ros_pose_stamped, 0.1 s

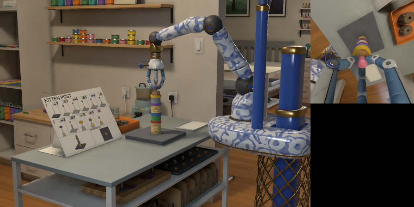R 516 125 278, 0 0 -100, 57 -82 0, 19, tips 0 -18 146, 14 8 146, -16 9 146. Base. Camera -749 2000 620, 55 -81 -19, -83 -56 0
pose: {position: {x: 0.5162, y: 0.1253, z: 0.2781}, orientation: {x: -0.954, y: -0.300, z: 0.001, w: 0.002}}
gripper: {position: 0.0193}
thumb: {thumb_x: 0.0000, thumb_y: -0.0178, thumb_z: 0.1458}
index: {index_x: 0.0145, index_y: 0.0085, index_z: 0.1460}
middle: {middle_x: -0.0162, middle_y: 0.0087, middle_z: 0.1461}
base: {forward: 0.0000, left: 0.0000, turn_left: 0.000}

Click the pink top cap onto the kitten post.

pose: {position: {x: 0.5158, y: 0.1253, z: 0.2730}, orientation: {x: -0.954, y: -0.300, z: 0.001, w: 0.002}}
gripper: {position: 0.0045}
thumb: {thumb_x: 0.0000, thumb_y: 0.0025, thumb_z: 0.1352}
index: {index_x: -0.0101, index_y: -0.0048, index_z: 0.1291}
middle: {middle_x: 0.0097, middle_y: -0.0063, middle_z: 0.1291}
base: {forward: 0.0001, left: 0.0001, turn_left: 0.000}
